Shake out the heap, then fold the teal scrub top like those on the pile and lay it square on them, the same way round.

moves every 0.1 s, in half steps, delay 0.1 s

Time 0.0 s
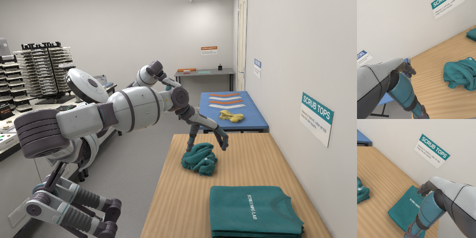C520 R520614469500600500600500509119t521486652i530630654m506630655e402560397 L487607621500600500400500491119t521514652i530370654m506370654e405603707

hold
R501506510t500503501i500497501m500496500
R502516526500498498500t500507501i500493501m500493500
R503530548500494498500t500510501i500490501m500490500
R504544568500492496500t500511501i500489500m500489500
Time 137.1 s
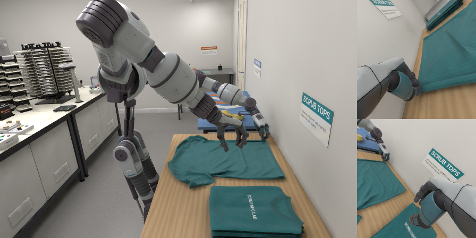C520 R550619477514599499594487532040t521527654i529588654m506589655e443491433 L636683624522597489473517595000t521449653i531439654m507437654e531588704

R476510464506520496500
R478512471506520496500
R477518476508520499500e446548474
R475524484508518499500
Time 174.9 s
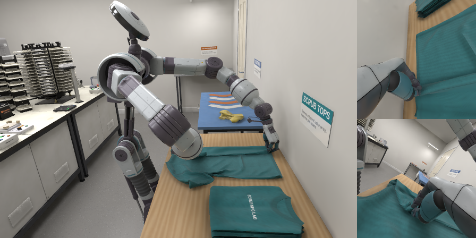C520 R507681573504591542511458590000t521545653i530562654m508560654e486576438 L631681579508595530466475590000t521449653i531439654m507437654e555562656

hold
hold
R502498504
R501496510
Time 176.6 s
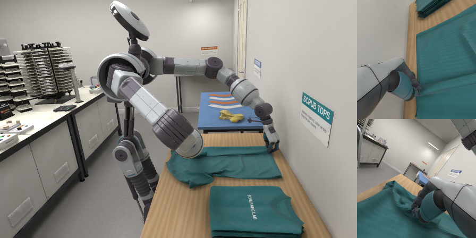C520 R508681580504591542511458590000t521545653i530562654m508560654e489581441 L631681579508595530466475590000t521449653i531439654m507437654e555562655

R498502474
R496504474 L500504500
R498504476
R497504484 Lt505466484i497523489
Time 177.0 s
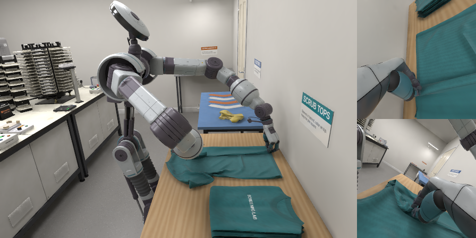C520 R507682576505591542511458590000t521545653i530562654m508560654e487578439 L631682579508595530466475590000t521449653i531439654m507437654e554563655

R499502490t503524491i499487494m499497497 L500502500t503478490i498512494m500503497
Rt501503498i499507499m498513500 Lt501503498i500492499m499489499
Rt500488500i499520500m498521500 Lt500520501i501478501m499482501
Rt500484501i499521501 Lt501523502i501480501m500483501
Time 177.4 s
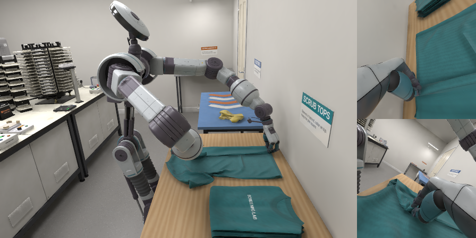C520 R507682573504591542511458590000t521545653i531564654m507563653e486577438 L631682579508595530466475590000t520448652i530437655m506434653e554563655

Rt500483502i500520501m500516501 Lt501518502i499483501m500486502
Rt500493501i500508500m500508501 Lt500507500m500493500
Rm500504500
Ri500499500
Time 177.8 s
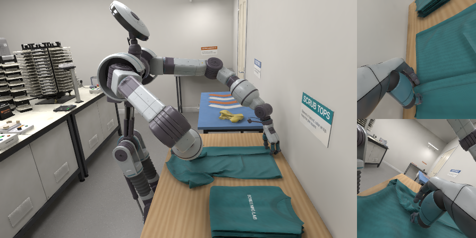C520 R507682574504591542511458590035t521530654i530586655m506585655e487577438 L631682579508595530466475590033t522469654i530416655m506415655e554563655

Li500499500
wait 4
R500490494 L500488496
R499476484 L499474490
R500458474498500500500 L497454486498500500500
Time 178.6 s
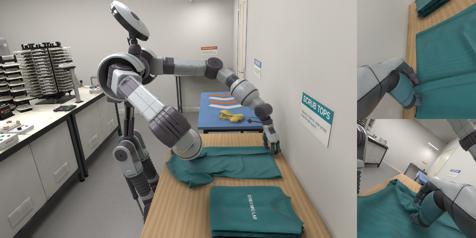C520 R507682573504591542511458590035t521530654i530585655m506585654e487576438 L631682579508595530466475590035t521470653i530415655m506414654e555563655

R496450468496500500500 L491444487494502502500e501462516
R500442468490502501500 L486438497488502501500
R504440470486502503500 L486432507484502503500
R506440474482502503500 L483434515482502505500
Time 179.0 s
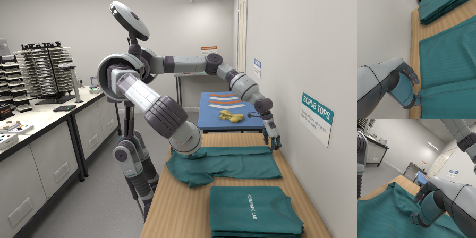C520 R507672567505592539511461591035t521530654i530585655m506585654e484564434 L630671576508596526467478592035t521470653i530415655m506414654e555555659

R506444476482502503500 L485438515482502505500
R505458482486502503500 L487456509486502503500e489488549
R503478490 L492476501492500501500
R500490494496500502500 L496490500496500502500
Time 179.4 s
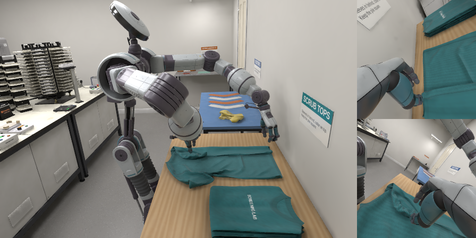C520 R508661562505596529513471595035t521530654i530585655m506585654e486547434 L627659578507599514468488594035t521470653i530415655m506414654e552552672

R502492494 L498490500
R504490494496502500500 L500488502496500502500
R502490496 L498488502
Re498492500 L498494504
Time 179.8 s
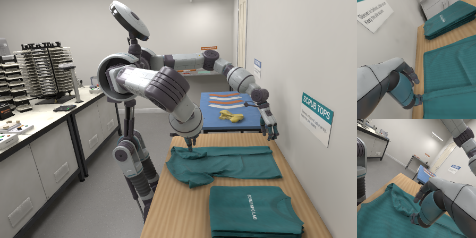C520 R508659560504596527514473595035t521530654i530585655m506585654e487543435 L626657578506599512468491594035t521470653i530415655m506414654e552551674

R500496500e500496500
Re500500500
Re500502500
hold
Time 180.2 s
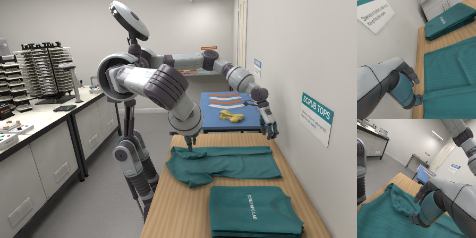C520 R508658560504597526514474595035t521530654i530585655m506585654e487542434 L626656578506599511468491594035t521470653i530415655m506414654e551551675

hold
hold
L500498500
hold
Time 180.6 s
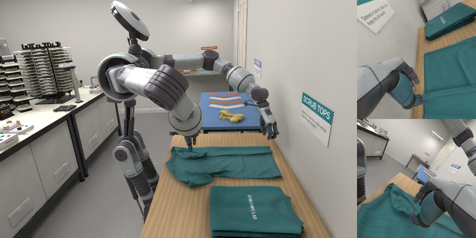C520 R508658560504597526514474595035t521530654i530585655m506585654e487542434 L626656578506599511468491594035t521470653i530415655m506414654e551551675

hold
hold
R502500500502500498500
hold
R500500500
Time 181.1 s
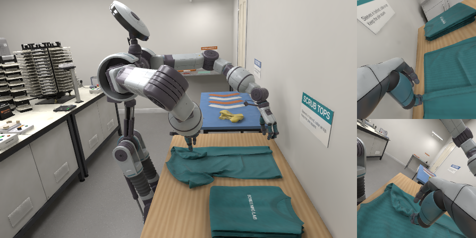C520 R508658560505596527514473595035t521530654i530585655m506585654e487542434 L626656578506599511468491594035t521470653i530415655m506414654e551551675

hold
hold
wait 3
Re494508496
Re492508495
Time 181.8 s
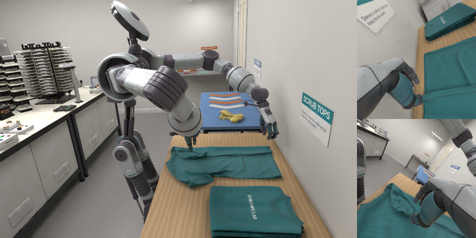C520 R508658560505596527514473595035t521530654i530585655m506585654e486543434 L626656578506599511468491594035t521470653i530415655m506414654e551551675

Re490510493
Re490510493
Re486514493
Re485516491
Re481522489
Re475528484
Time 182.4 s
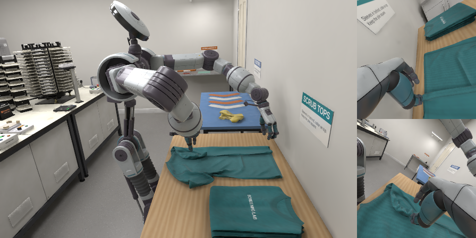C520 R508658560505596527514473595035t521530654i530585655m506585654e486543434 L626656578506599511468491594035t521470653i530415655m506414654e551551675

Re469532482
R500496500500500500500
Re463538482
Re467538484
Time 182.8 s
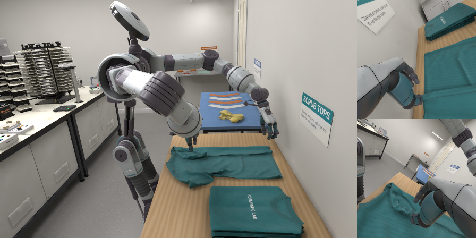C520 R509658560505596526515473595035t521530654i530585655m506585654e482547431 L626656578506599511468491594035t521470653i530415655m506414654e551551675

R500500500e469536486
Re467538486
Re467538488
Re469536490
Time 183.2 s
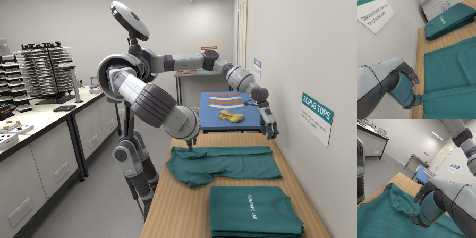C520 R508658560505596526515473595035t521530654i530585655m506585654e475555428 L626656578506599511468491594035t521470653i530415655m506414654e551551675

Re471534490
Re470536492
Re470534492
Re472532494
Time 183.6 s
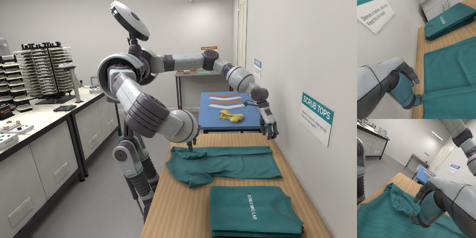C520 R508658560505596526515473595035t521530654i530585655m506585654e469562426 L626657578506599511468491594035t521470653i530415655m506414654e552551675

Re474532496
Re474530496
Re476528498
Re476530498
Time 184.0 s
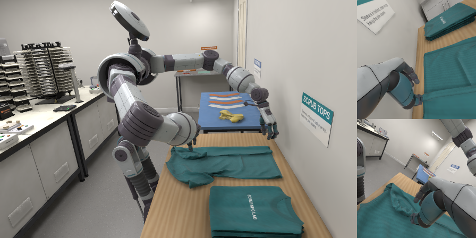C520 R508658560505596526515473595035t521530654i530585655m506585654e464568425 L626656578506599511468491594035t521470653i530415655m506414654e551551675

Re476530498
Re476528498
Re478528501
Re478528501
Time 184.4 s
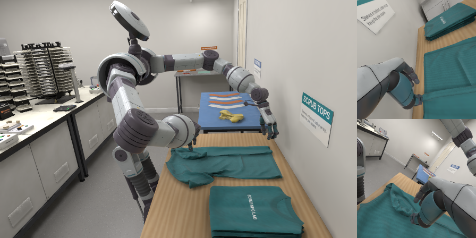C520 R508658560505596526515473595035t521530654i530585655m506585654e459574425 L626656578506599511468491594035t521470653i530415655m506414654e551551675

Re480528503
Re480528503
Re480528503
Re480528503
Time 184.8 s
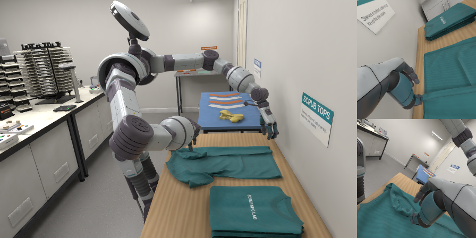C520 R508658560505596527515473595035t521530654i530585655m506585654e455580425 L626656578506599511468491594035t521470653i530415655m506414654e551551675

Re480526505
Re480526505
Re480528505
Re480530507
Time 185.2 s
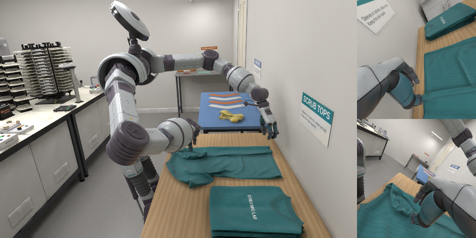C520 R508658560505596527515473595035t521530654i530585655m506585654e451585425 L626656578506599511468491594035t521470653i530415655m506414654e551551675

Re480530507
Re479528509
R502500494t500498500i500502500m500502501e480524507 L494502502498502500500t500502500i500498500m500498500
R515496479500502498500t500495500i500505500m500505501 L480498507t500505500i500495500m500495500
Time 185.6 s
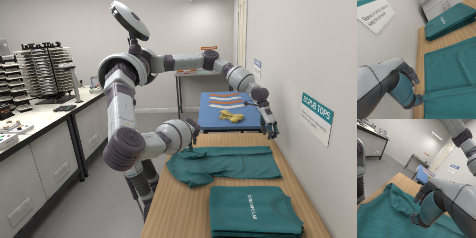C520 R508658560505596527515473595035t521530654i530585655m506585654e447591427 L626656578506599511468491594035t521470653i530415655m506414654e551551675

R531492460498504498500m500505500 L459494515496504500500
R548490437498506498500 L434492524496506502500t500503500e483480553
R559488422498508496500 L420492529494508502500e476478565
R566486414498508496500 L412490528494508502500e474478566
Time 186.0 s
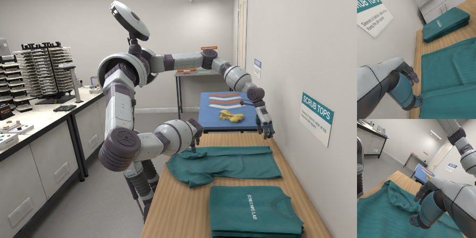C520 R514657553506596526516473595044t521526654i530590655m506590654e443589425 L618655581506599509471494595044t521474653i530410655m506410654e549549682

R566484414498508496500 L412490530492508501500e472484568
R566484414500508496500 L412492530492508503500e470486566
R569486418498508496500 L412492526494508504500
R578492433498508496500 L409494506496510504500
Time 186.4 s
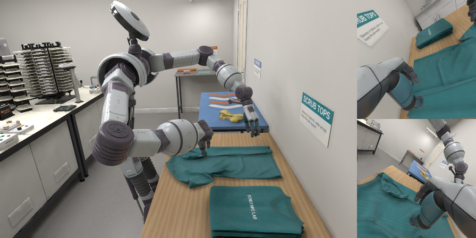C520 R527654536510596525521473594045t521525654i530590655m506591654e440581422 L601654586506600503476498597044t521474653i530410655m506409654e543544696

R585500451496508498500 L403500488498510504500e491482515
R592506466496508498500 L402506470500510504500e498496504
R598508474496510498500 L403502458500510502500e502504498
R600510478496510498500 L401506456500508504500e507510490
